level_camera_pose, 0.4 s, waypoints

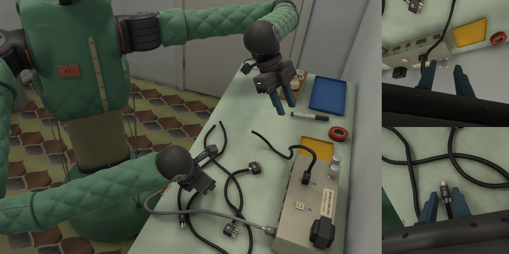R 51 748 595, 42 83 38, 67 0 -74, 29. L 271 555 711, 42 86 -30, 77 -17 61, 34. Camera 771, 0 66 75, 100 -1 0
R513687399542583538567500426029 L568639428542586470577483561034

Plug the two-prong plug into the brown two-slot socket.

R513686399542582538567501425000
